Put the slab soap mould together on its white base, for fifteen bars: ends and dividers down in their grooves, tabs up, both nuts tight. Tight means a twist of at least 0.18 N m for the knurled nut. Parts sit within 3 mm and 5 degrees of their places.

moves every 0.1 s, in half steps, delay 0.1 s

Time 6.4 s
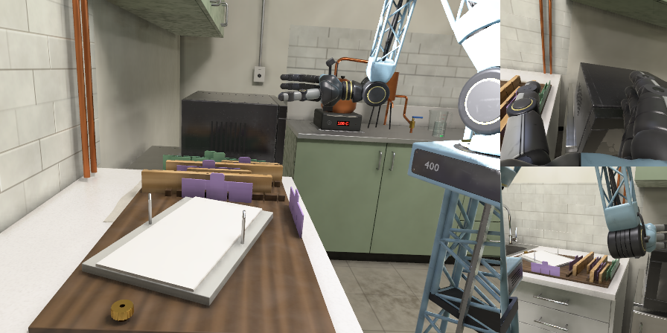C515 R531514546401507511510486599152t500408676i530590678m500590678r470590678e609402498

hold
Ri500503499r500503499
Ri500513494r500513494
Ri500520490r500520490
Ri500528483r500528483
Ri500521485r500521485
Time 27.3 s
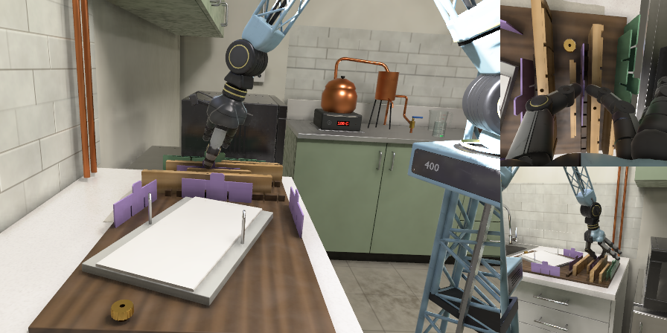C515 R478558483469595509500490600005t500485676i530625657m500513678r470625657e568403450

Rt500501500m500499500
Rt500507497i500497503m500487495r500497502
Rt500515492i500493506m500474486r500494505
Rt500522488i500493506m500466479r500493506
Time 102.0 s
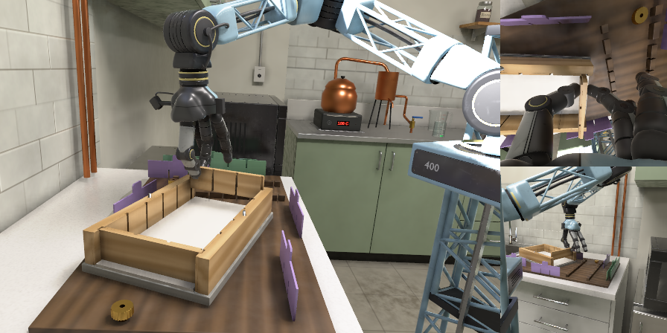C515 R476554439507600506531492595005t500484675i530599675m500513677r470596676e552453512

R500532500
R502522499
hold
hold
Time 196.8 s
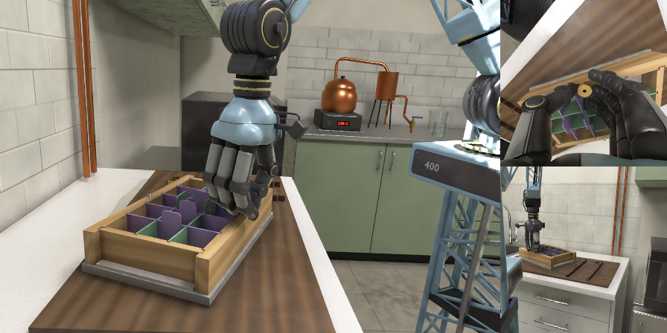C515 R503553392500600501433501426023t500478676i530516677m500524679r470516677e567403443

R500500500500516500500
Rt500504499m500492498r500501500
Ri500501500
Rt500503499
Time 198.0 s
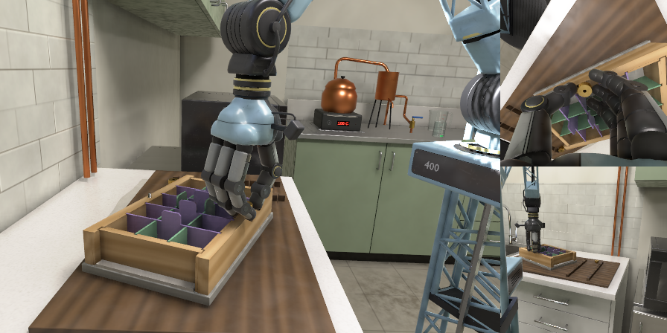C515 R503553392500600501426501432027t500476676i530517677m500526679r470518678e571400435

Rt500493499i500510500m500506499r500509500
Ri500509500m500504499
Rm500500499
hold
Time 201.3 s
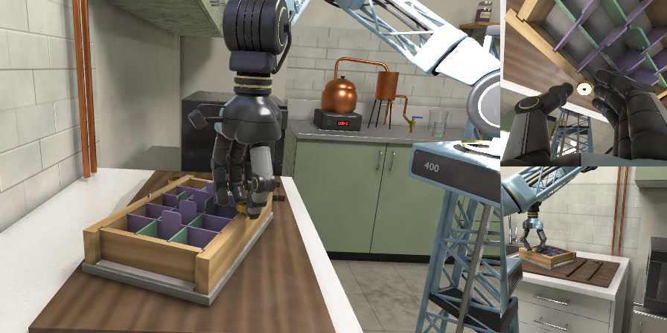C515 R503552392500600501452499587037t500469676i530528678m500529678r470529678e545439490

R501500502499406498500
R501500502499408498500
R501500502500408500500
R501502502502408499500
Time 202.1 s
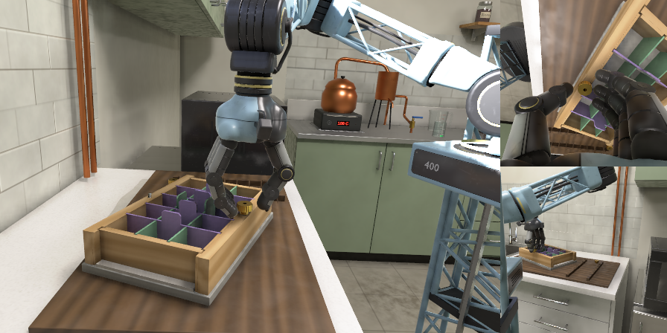C515 R503552392500600502402501479037t500469676i530528678m500529678r470529678e539457498

hold
R502502499500500500500m500499500
R500504500t500503500i500497500m500496500r500497500
Rt500507500i500493500m500495500r500493500
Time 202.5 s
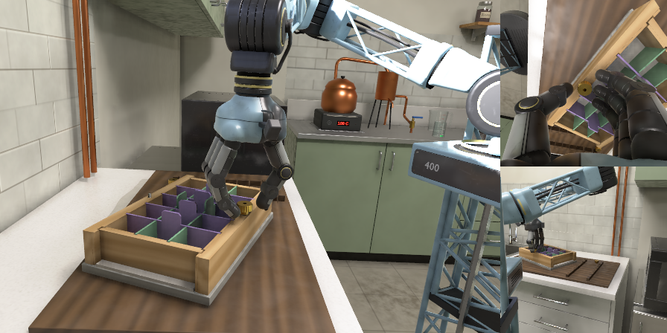C515 R503552392500600501404500471037t500469676i530528678m500529678r470529678e539459499

R500500500500506500500t500510500i500491500m500495500r500490500
R499500498500536500500t500504500i500496500m500495500r500496500
R500500500500568500500t500504500i500496500m500500499r500496500
R502500499498586501500t500501499i500501500m500498499r500501500
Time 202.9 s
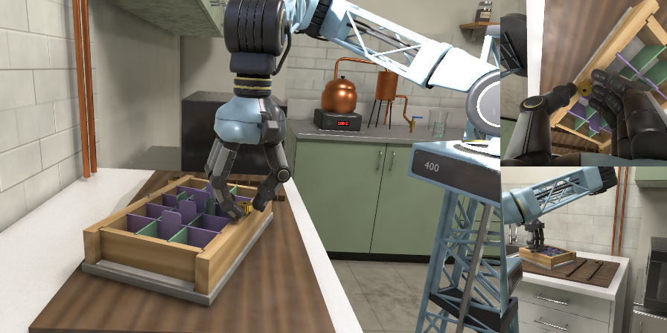C515 R503552392500600501402500480025t500476676i530521678m500524678r470521678e539458498

R502500499498592501500t500506498i500498499m500496499r500498499
R499500498498594501500t500509497i500497499m500493499r500496499
R499498498500594500500t500510497i500496499m500493498r500496499
R499498498501592502500i500496499m500492498r500496499e514458478
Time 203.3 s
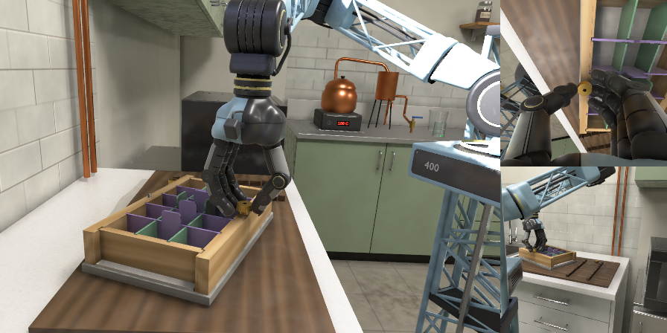C515 R503552392500600501409500541023t500478675i530519677m500524678r470519677e542449495

R499498498501592502500t500509497
R497498499498594501500t500509497i500498500m500491498
R498498501498594501500r500499500
R498498501500596500500i500499500m500490497r500499500
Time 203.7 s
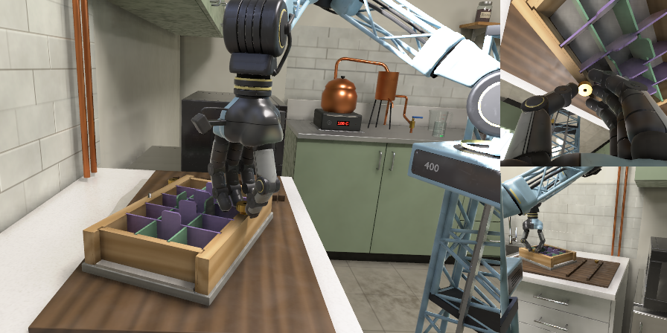C515 R503552391500600501460499592022t500479675i530515676m500524679r470515676e546438489

R498498501500596500500r500499500
R498498501500598500500t500510497i500499500r500499500
R499498503499598503500
R499498503501598502500
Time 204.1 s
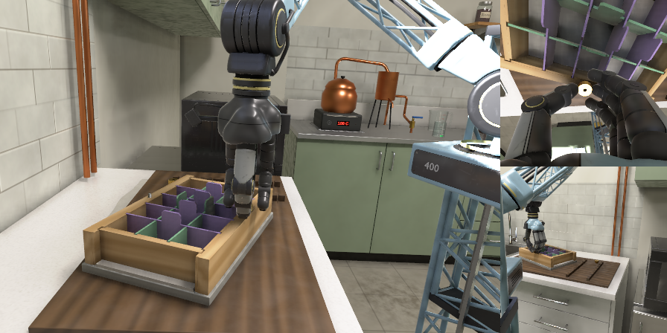C515 R503552391500600501517499598022t500479675i530515676m500524678r470515676e549431483

R499498503500598500500
R499498503500600500500
R501498504500602500500t500509497
R502498503501602502500
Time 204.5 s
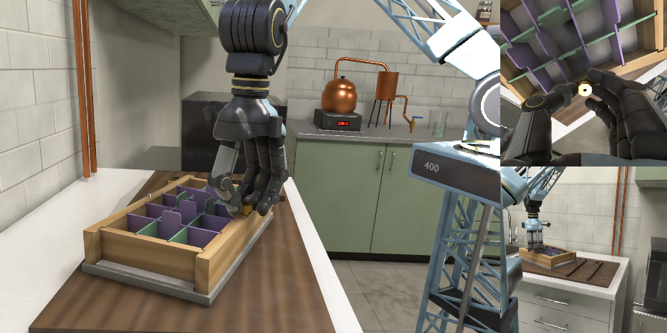C515 R503552391500600501576499565022t500479675i530514676m500524678r470514676e553421475

R502498503501602502500
R502498503501604502500m500491498e524464454
R502498503500606500500t500509497
R504498502500606500500
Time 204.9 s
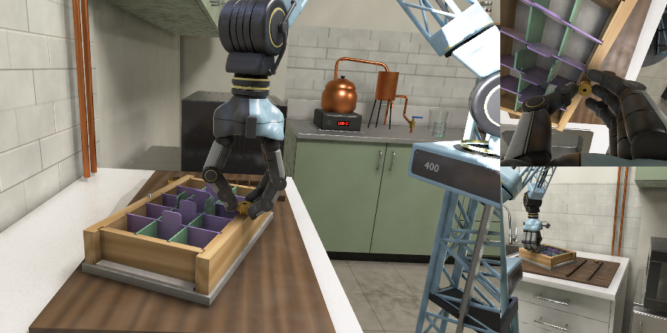C515 R502552392500600501600500498022t500478676i530514676m500524679r470514676e558413465

R504498502500606500500t500508497i500501500r500501500
R506498501501606502500
R504498502501606502500t500507497m500492497
R504498499501606502500
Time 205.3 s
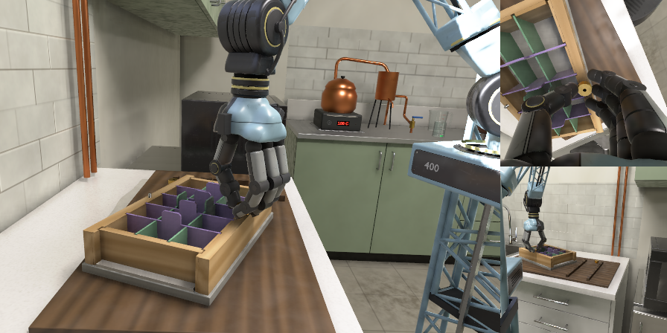C515 R502552392500600501572501431022t500478676i530515676m500524679r470515676e563407455

R504498499500606500500t500508497
R504498499500606500500t500510497i500499500m500491497r500499500
R504498499500606500500t500511496i500498500m500490497r500498500
R504498499501606502500t500505498i500499500m500495499r500499500
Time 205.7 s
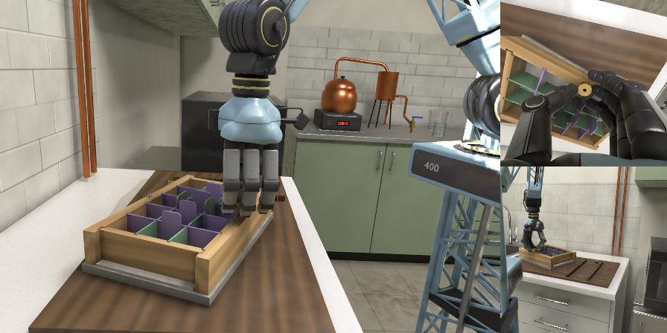C515 R503552392500600501507501400022t500478676i530515676m500524679r470515676e567403445

R503498498501606502500t500499500i500501500m500499500r500501500
R503498498500576500500i500502500m500500499r500502500
R502496499500500500500t500499500i500502500m500500499r500502500
R498494501500432500500t500499500i500502500m500501500r500502500e491506533
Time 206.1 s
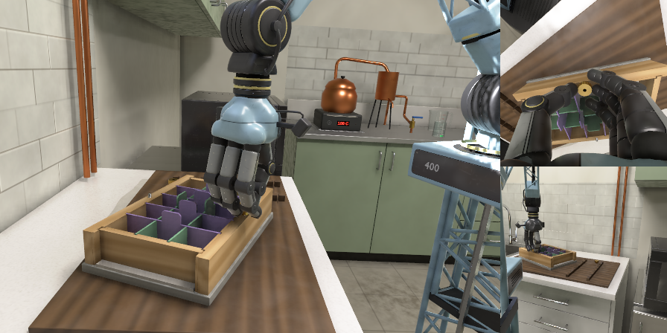C515 R503552392500600501442501418025t500477676i530515676m500525679r470515676e571400436

R498494501500400500500t500499500i500502500m500501500r500502500
R498496501499396498500t500495500i500506500m500505500r500506500
R500498500501396497500t500492500i500510501m500506500r500510501
R499498498500396500500t500494500i500510502m500504500r500510502
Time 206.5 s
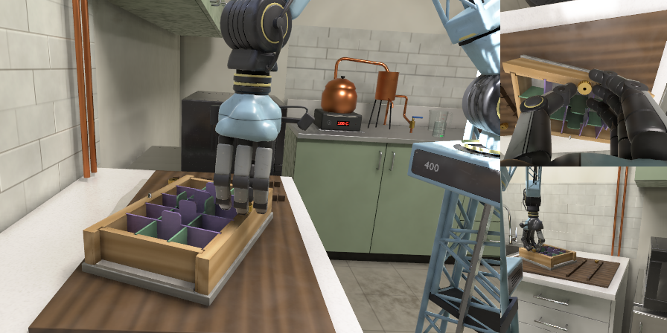C515 R503551392500600501495501400029t500475676i530518676m500527679r470518676e569402444

R500500500500396500500i500507501m500500499
R500500500499398498500m500498500
R497500499501398497500m500498500r500502500
R497500499500398500500e474528554
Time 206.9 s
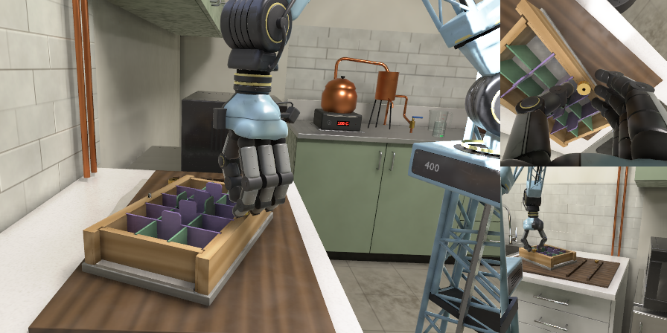C515 R503551392500600501563501422037t500469676i530528678m500530678r470527678e565405452

R499500498500396500500
R503500501499398498500
R500502500499398498500
R499502498500398500500
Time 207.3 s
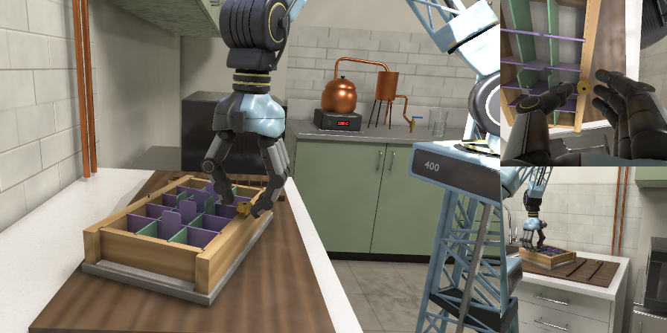C515 R503551392500600501599500483036t500469676i530528678m500529678r470528678e560411463

R500500500500396500500
R501500497500398500500
R502500499500400500500
R502502499502400499500
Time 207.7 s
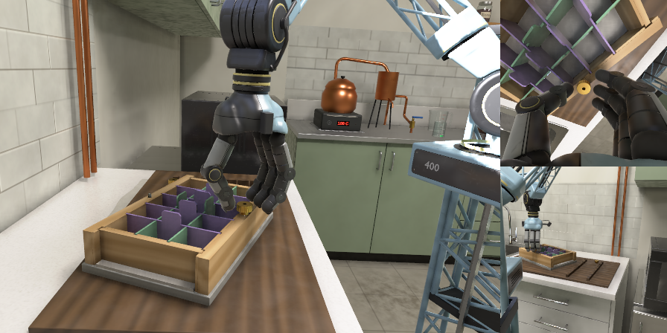C515 R503551392500600501580500560036t500469676i530528678m500529678r470528678e554421475

R502500499501400497500
R502500499499402498500
R500500500499404498500
R502502499500404500500
